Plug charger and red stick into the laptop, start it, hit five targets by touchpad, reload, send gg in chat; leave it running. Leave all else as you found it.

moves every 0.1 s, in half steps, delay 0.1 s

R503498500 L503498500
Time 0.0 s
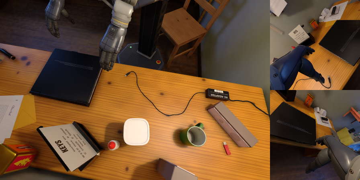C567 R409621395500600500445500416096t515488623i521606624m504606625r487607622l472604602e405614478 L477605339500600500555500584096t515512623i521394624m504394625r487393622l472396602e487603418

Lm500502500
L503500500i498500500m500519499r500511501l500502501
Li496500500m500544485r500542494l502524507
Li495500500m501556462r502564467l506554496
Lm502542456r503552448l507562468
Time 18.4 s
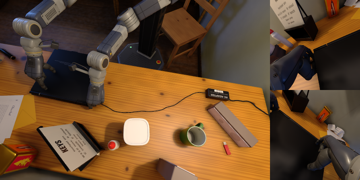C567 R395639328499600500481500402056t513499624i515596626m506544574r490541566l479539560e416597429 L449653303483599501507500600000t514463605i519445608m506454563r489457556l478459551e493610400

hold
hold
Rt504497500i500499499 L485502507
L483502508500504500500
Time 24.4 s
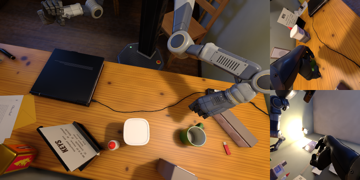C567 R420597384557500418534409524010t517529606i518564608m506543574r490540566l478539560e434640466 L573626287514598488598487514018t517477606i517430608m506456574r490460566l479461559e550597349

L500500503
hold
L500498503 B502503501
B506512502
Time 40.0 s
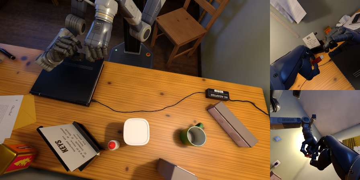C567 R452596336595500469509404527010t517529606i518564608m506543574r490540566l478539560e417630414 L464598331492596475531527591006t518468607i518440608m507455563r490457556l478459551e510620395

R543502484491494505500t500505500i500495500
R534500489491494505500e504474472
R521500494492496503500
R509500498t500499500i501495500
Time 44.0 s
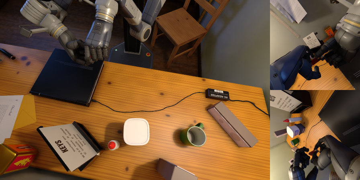C567 R461598332597502474489593464000t517534606i520554609m506545563r490543556l478542551e395615417 L464598330492596473529528591021t517478607i517428608m507456574r490460566l478461560e510621395

Rt503521488i505478483 L498502501483484498500
Rm500501499 L500500500487488500500i500505500
Ri505478482 L501500502t500498500i500505500
Li500505500
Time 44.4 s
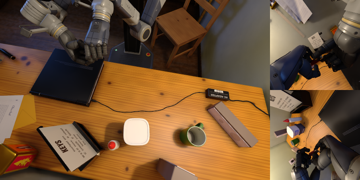C567 R461598332597502474489593464000t517534607i519554609m506545563r490543556l478542551e395615417 L463599330496593463519537591014t517473606i517433608m507456574r490460566l478461560e511623398

Lt501498500i501505500
Lt501497500i501505500
Lt500496500i500505500
Li500500499
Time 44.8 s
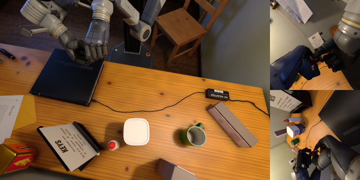C567 R461598332597502474489593464000t517534607i519553609m506545562r490543556l478542551e395615417 L463599330496593463519537591009t518471606i518438608m507456574r490460566l478461560e511623398

Rt503519489i504480484 Lt500500499i500502499
Rt501509496i502490494 Lt501492496i502510495m500500498r500500498l501500498
R500500503t500499500i500501500 Lt502484492i504517490m500500497r500500497l501500497
Rt500498500i500502500 Lt502480490i504520487m500500497
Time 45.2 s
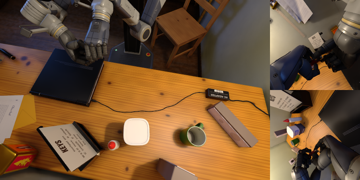C567 R461598332597502474489593464000t517534607i519553609m506545562r490543556l478542551e395616417 L463599330496593463519537591007t518470606i518439608m507456574r490460566l478461560e511623398

R497498502t500497500i500503500 Li504518488m500500497r500500497l501500497
R482498506t500495501i500504500 L504504502502500499500t502480490i504520488m500500497r500500497
R463498514t500491500i499512499m500499504r500498502l500499502 L504514502505500496500m500500497l501500497
R451506515495496506500t499486500i498518498m500499506r500499504l500499503 L504524505505502494500m500500497r500500497
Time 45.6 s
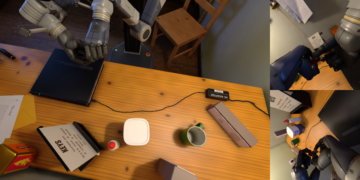C567 R459598332597502474488593464005t517531607i519557610m506545562r490543556l478542551e394616417 L463600330497593463519537591004t518467605i519441607m507456569r490460562l479461556e511623398

R450514514488488520500t498484507i497523504r500497505 L505528506505504494500i504520486m500500497l500500498
R451518512485484527500t498482515i497524516m500500506r500499506l501498504 L506530505506504495500
R454520513484484528500t500478516i498522516m500500506e477484513 L508532504506502495500i504521486m500500497r500499498l500499498
R454520513484484528500t503484510m500499505r500501503l501499503 L508532504505502494500
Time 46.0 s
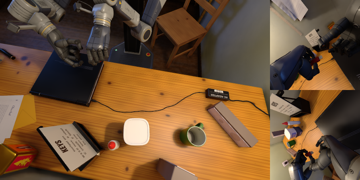C567 R447601336597512481481588457035t515513615i515582616m506544569r490540561l478540555e391615421 L464606331500595467523532592003t518467606i518441608m507456566r490460559l479461554e512625399

R453520514484484528500t500492503i500505502r500500502 L506532505505502494500
R454520513484484528500r500500502l500500502 L505532506505502496500m500499499r499499499l500499499
R454520513484484528500m500500501 L505532506505504496500
R454520513484484528500 L506532505506504495500
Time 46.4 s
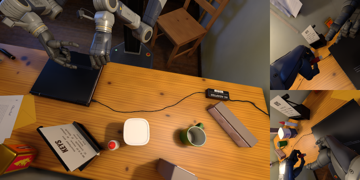C567 R437606338595530490470576443056t516498625i515596625m506543574r490540565l479539558e386613425 L465613332504596471526527593003t518467606i518441608m507456563r490459557l479460552e514628401

R454518513482484526500 L505530504506502495500r500499499l500499499
R454518513482484526500l501500501 L505532504505502494500
R455520514485484527500e484492522 L506532505505504494500
R455520514484484528500 L506532505506504495500
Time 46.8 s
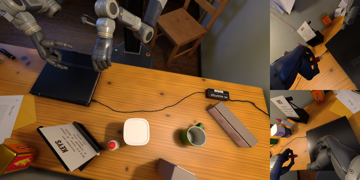C567 R426612341588548496463561430056t515498624i515596625m506543574r490540566l478539559e384613429 L466621332508597475529522593004t518467606i518441608m507455563r490458556l478458551e516631402

R455520514484484528500 L506532505506502495500
R457522516484484528500 L505532506506502495500
R455520514484484528500 L505532506505502494500
R455520514482484526500 L506532505505502494500
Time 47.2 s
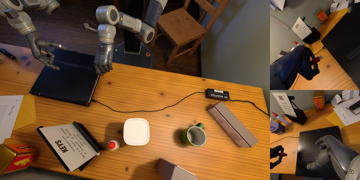C567 R416617344577563499462546420056t515498624i515596625m506543574r490540566l479539560e381612435 L467627333511597479531517593004t518467606i518441608m507455563r490458556l478458551e518633404

R458520515482484526500 L505532504505504496500
R458524515485486527500 L505532504505504496500
R460528513485486527500e496508531 L506532505505502494500
R467534513484484528500 L506532505505502494500
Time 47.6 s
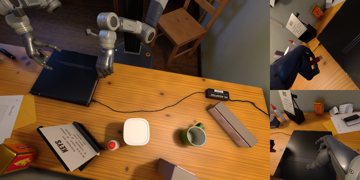C567 R404623347561579498465525410056t515498624i515596625m506543574r490540566l479539560e381614441 L468636334515597483535511593004t518467606i518441608m507455563r490458556l478458551e519635406

R477540510484484528500 L505532504506502495500
R491542507482484526500 L504532502506502495500
R501540504482484526500 L502532503506504495500
R502534503489490519500 L502526503505504496500
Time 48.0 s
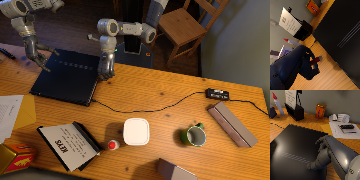C567 R398633349544590494473507404056t515498624i515596625m506543574r490540566l479539560e383619448 L469643335519597488536505593004t518467606i518441608m507455563r490458556l478458551e520636407

R504528502496496508500 L501516502504502495500
R504522502 L501506502504502495500
R501516502 L501500502
R503516500
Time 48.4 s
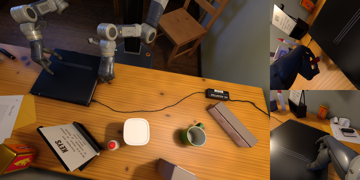C567 R398639349536593491478500403057t515498624i515596625m506543574r490540566l479539560e386624451 L469648335523597491539500592004t518467606i518441608m507455563r490458556l478458551e521636407

R508520501
Rt498501500
Ri500501500
Rt497501500
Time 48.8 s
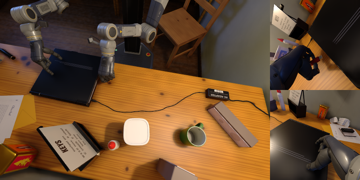C567 R397639349536593491477500403057t516497624i515596625m506543574r490540566l479539560e386623450 L469647335523597491539500592004t518467606i518441608m507455563r490458556l478458551e521636407

hold
hold
hold
Rt496502501
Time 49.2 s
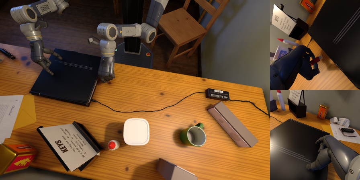C567 R397639349536593492477500403058t516497624i515596626m506543574r490540566l479539560e386623450 L469648335523597491539500592004t518467606i518441608m507455563r490458556l478458551e521636407

L499500498
hold
Rt496501500
Rt498505501i500495501m500500499l500500499
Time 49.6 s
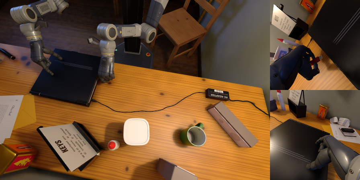C567 R397639349536593492477500403058t516497625i515596626m506543574r490540566l479539560e385623450 L469648335523597491539500592004t518467606i518441608m507455563r490458556l478458551e520636407

Rt499512501i500487501m500500497r500500497l500500498
Rt499514501i500486501r500500498 L497502500501498502500
Rt499509501i500492501m500500499 L480516500505496504500
R507522502t499501500i500502500m500500501r500500501l500500501 L468524502508494504500
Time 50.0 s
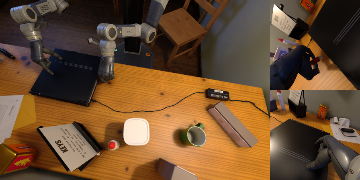C567 R397639349536593492477500403056t516498625i515593626m506544572r490540564l479539558e386623450 L469648335523597491538500592004t518467606i518441608m507455563r490458556l478458551e520636407

Rt499495499i500508499m500500502r500500502 L474514502
Rt498494499i499509499m500500502l500500502 L486502501
Rt497494499i499508499 L496496498
Rt496495499i499505499 L498492497
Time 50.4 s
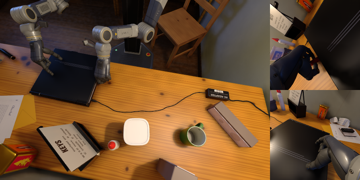C567 R397639349536593492478500403059t518497625i516598626m506543574r490540566l478539559e385623450 L463651335521598495536497593004t517467606i518441608m507455563r490458556l478458551e517634406

Rt495497499 L496490495
L496490495
Rt496507501i500496501l500500499 L499490496
Rt497514502i500490502m500500497r500500497l501500497 L501494494500498503500
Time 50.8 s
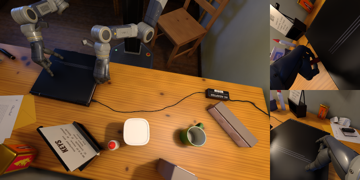C567 R398640349536593492477500403067t518491624i515602625m506543574r490540566l478539560e386624450 L462649335521598495536497593004t517467606i518441608m507455563r490458556l478458551e516633405

Rt497519503i500486503 L502500499503492510500
Rt497518503m500500497r500500497 L504504502506486518500
Rm500500497r500500497l501501497 L504506505507484519500
Rt497515502i499493501m500500497 L502508506506482521500
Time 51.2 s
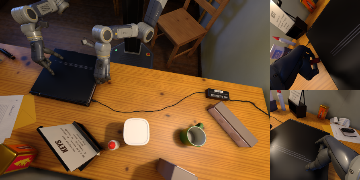C567 R398640349536593491477500403060t519494624i516594627m506543571r490540563l479539557e386624450 L462649335514599498531497595004t516467606i519441608m507455563r490458556l478458551e517633405

Rt497516502i499492501m500500497r500500497 L499510506506482521500
Rt497517502i499491501m500500497r500500497l500500498 L501510507505484519500
Ri499493501m500500497l500500498 L499510508504488515500
Rm500500497r500501497l500500498 L496510508502494509500t505481490i504521485r500499500
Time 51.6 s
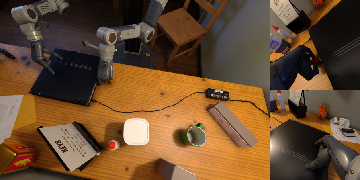C567 R398639349536593491477499403055t519497625i516590628m506544568r490540560l479540554e386624450 L462651336499600503519497598004t516467606i519441608m507455563r490458556l478458551e518636408

Rm500500497l500501498 L493506508500500500500
L491502507499506496500
L491500505499506496500
Rt496512501m500501499r500501499l500501499
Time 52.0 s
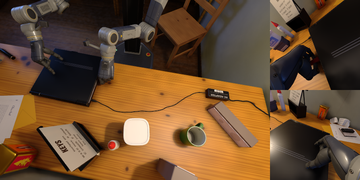C567 R398639349536593491477499403052t520499626i516589628m507544564r490541557l479541552e386624450 L462653337496600504517497598004t517467606i519441608m507455563r490457556l478458551e519636409

hold
hold
Rt496510501r499501499 L491500505494502499500
L486498505488502501500
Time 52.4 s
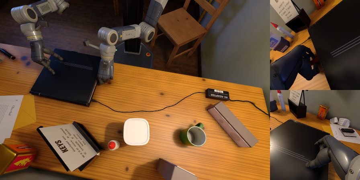C567 R398639349536593491477499403052t520500626i516589628m506545563r490542556l478542551e386624450 L462653337497600504518497598004t517467606i519441608m507455563r490457556l478458551e519636409

L485498507488502501500
L483500508490502500500
L482500509
Rt497511501r500501500 L479498509
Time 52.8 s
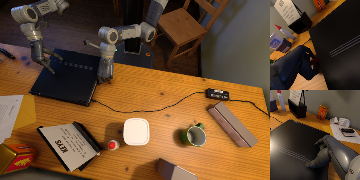C567 R398639349536593491477499403052t519500626i516589628m506545563r490542556l478542551e386624450 L461653337496600496517504598004t517467606i519441608m507455563r490457556l478458551e520638411

L481500507504502499500
L485500507509502498500
L485498507508504497500
hold
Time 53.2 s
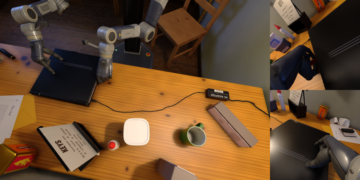C567 R398639349536593491477499403052t519500626i516589628m506545563r490543556l478542551e386624450 L460653338496600499517502599004t517467606i518441608m507455563r490457556l478458551e519637411

hold
L495500504502502499500
L504500499
L509500498503502498500
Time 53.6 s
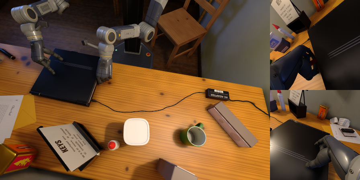C567 R398639349536593491477499403052t519500626i516589628m506545563r490543556l478542551e386624450 L460653338497600501517500599004t517467606i519441608m507455563r490457556l478458551e518637410

L509500498
L507500499
hold
hold
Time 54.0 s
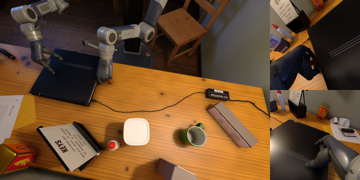C567 R398639349537593491478499403051t520501626i517589628m506545563r490543556l478542551e386624450 L460653338497600502518498598004t519467606i519441608m507455563r490457556l478458551e518637410

R504508502 L502500499502500499500t502490495i502512493
R505494504501500502500e496492501 L500500500504500499500t499500500i500501500
R508476504496496501500t496509500i499495500e492490503 Lt500501500i500499500
R512462506490492503500t498504500i500499500 L503498500t500503501i499498500
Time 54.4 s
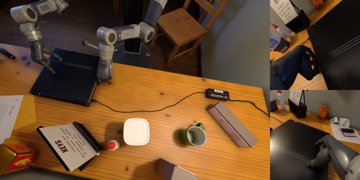C567 R398639349536593492478500402043t518507627i516585628m506545563r490543556l478542551e385623450 L460653337498600504518497598005t519468606i519440609m507455563r490457556l478458551e518636409

R526462510485490504500t499484498i500516497m500499511r500497510l501498509 L506496501t500504500i499497499
R538470516484488502500t499489498i500517497l501497509 L507490499t500508501i499491499m500501503r500501502l500501501
R545482519482486503500t499496496i499506497 L512474499t498511501i498489499m500501506r500501504l501503503
R547490519482486503500t499505495 L514460499498502501500t499506500i499492499l501502505
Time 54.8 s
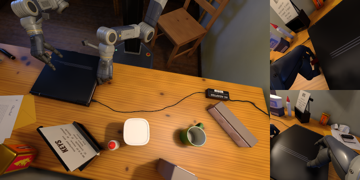C567 R403632351535592486485490402052t516501626i515592628m507543571r490540563l479539557e386624453 L461652337498600504518496598012t518472607i518436608m507455564r490458556l478458551e518636409

R547496519482486503500t500508490i500497498 L517464502492514506500t499502499m500500506r500501506
R547498519482484503500t501512484i500494490 L517474502485524514500m500500505l500500502
R549498518482484503500t501511486i501490484e528526524 L518480501482528516500m500500505r500501505l500500502
R549498518482486503500t500505491i501490483e531524524 L517482502482530516500i500501500r500501503
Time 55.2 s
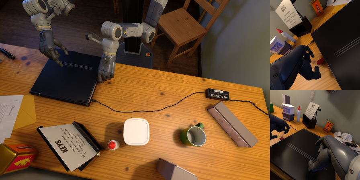C567 R413630354534591477497476403040t516511616i515588624m506544574r490540566l479539560e392631458 L464645337493600499527503596021t517479607i517428607m507456571r490459563l479461556e521637409

R547498519482486503500t499502498i500496497e536526523 L516482505483530518500r500500502l500500502
R547500519482486503500t501510497i501492499m500500498r500500498l500501498e539528521 L516482511483530518500l500500502
R547500519482486503500t500503499i500499499m499500500r501500500l500501500 L514484515483530518500
R547498519482486503500t501507498i501493495m500500499r500500499l500501499 L511486517483530518500l500500502
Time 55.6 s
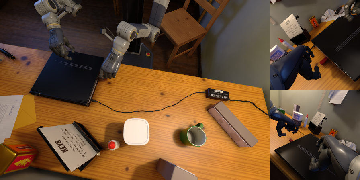C567 R422630357535589469507465407029t516517607i515578612m506544574r490540566l479539560e400637463 L466641337480598490545518588021t517478606i517429607m507456574r490460566l478461558e529642415

R547498519482486503500t501509497i502490494m500500497r500500497l500500497 L510488520482530516500
R547500519482486503500t500496501i500502499m500500501r500500501l500500501 L510490523482530516500
R547500519484486505500i499506500r500500502l500500501 L507490522483528518500
R547498519484484505500r500500502 L506492524483528518500
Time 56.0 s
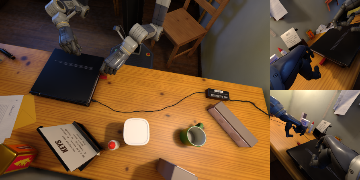C567 R434630361536584460519451415014t517527605i517568606m506544571r490540563l478539557e412643467 L468638341463591483562538569021t517478606i517429607m507456574r490459566l478461560e536646421

R547500519484484502500r500500501e552514515 L506494524483530518500
R545500516484486502500e539508521 L504494522483530518500
R536496510485490504500e455476537 L503494518487524513500
R527500512490492503500e371434552 L503496513492516509500
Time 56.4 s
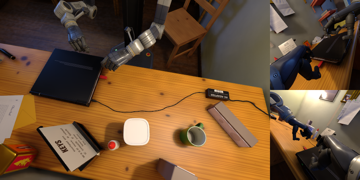C567 R444630364538580453529442424027t516518607i516576608m506544574r490540566l478540559e423646471 L468636346448583482569554549021t517478606i517429607m507456574r490459566l478461560e540648426

R519506515493492501500e387434540 L500498513493514508500
R519506511493494501500e449464519 L500498513492514509500
R523510507490492500500e478480514 L504496512490516510500
R527522509487488503500e483482518 L506494518487524513500
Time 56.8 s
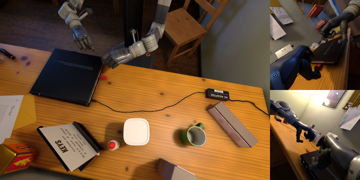C567 R449630366540577450534437430027t516518607i516576608m506544574r490540566l478540559e403635479 L468635349440578483570561537021t517478606i517429607m507456574r490459566l478461560e541648427

R520530510482486503500e487484515 L505496519484530515500
R508528507482486503500e489488511 L504496515482530516500
R500520503487490503500e492492503 L503496508485522514500
R501508502e497498500 L501498504493510508500
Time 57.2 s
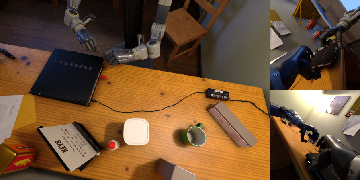C567 R453636367543572446542431441027t516518607i516576608m506544574r490540566l478540559e400631482 L469634352429569487568572515021t517478606i517429607m507456574r490459566l478461560e541648427

R501502502498498501500e499500498
Re499500498
R501498502
hold
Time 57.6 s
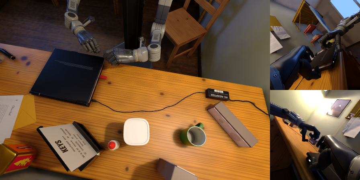C567 R453637367544571445544429444027t516518607i516576608m506544574r490540566l478540559e399631482 L468633352426567489566575510021t517478606i517429607m507456574r490459566l478461560e541648426

hold
L502500503
hold
hold
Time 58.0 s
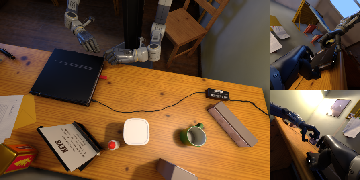C567 R453637367544571445544430444027t516518607i516576608m506544574r490540566l478540559e399631482 L468634352426567489566575510021t517478606i517429607m507456574r490459566l478461560e541648426

hold
Lt503498501i499496502m499500501
Lt525484503i499482508m499501515r500501507l501500501
Lt544465496i501454505m497471546r498493532l500500516
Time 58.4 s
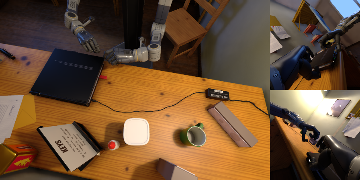C567 R453637367544571445544430444027t516518607i516576608m506544574r490540566l478540559e399631482 L469634353426567489566575510021t518478607i517428608m506456574r490459566l478461560e541648426

Lt546447482i504443495m498419544r493453553l492478541
Lt524440469i508453487m499398515r491408534l481436537
Lt496448469i508475487m501422487r491405500l480422512
Lt488469480i507489491m501465481r499443482
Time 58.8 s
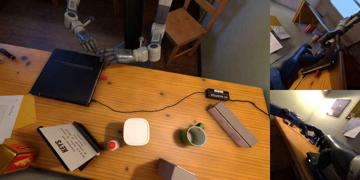C567 R453637367544571445544430444027t516518607i516576608m506544574r490540566l478540559e399631482 L469634353426567489566574510035t570428594i520370608m503386625r483418621l472440601e541648426

Lt493489492i502499499m500492494l497482491
Lt498505504i495521516m499521513r503507505l500496497
Lt494521512i491555528m499569515r503545517l503519510
Lt482535513i492580522m501597482r506587498l512558504
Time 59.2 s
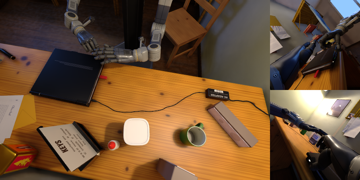C567 R453637367544571445544430444027t516518607i516576608m506544574r490540566l478540559e399631482 L469634353426567489566575510024t560400576i524365605m504356611r482363604l459386593e541648426

Lt470544503i498572507m503578455r507586461l516572480
Lt472536494i501541498m502537454r505552447l513554459
Lt480524493i501514497l509520462
Lt491511496i500504499m500501492l504503482
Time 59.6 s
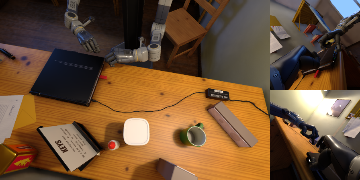C567 R453637367544571445544430444027t516518607i516576608m506544574r490540566l478540559e399631482 L469634353426567489566574510000t532443585i518449626m506456582r490459580l474458579e541648426

Li500503499r500500497l501500494
R502508499 L496510501t498502499r500500499
R502526496e506506498 L484532499500502500500
R502536493e501504494 L474542502
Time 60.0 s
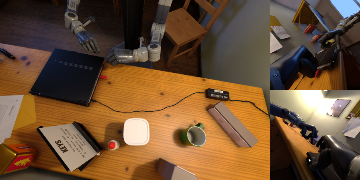C567 R453638367544571445544430444027t516518607i516576608m506544574r490540566l478540559e399631482 L468634352426567489566574510000t523455581i517452625m506456575r490460567l477461560e541648426

R501532489e493500491 L471540505t498501499
R499522486e488496484 L473528508
R498510484e485496481 L478514507
R498502484e484496479 L484506505
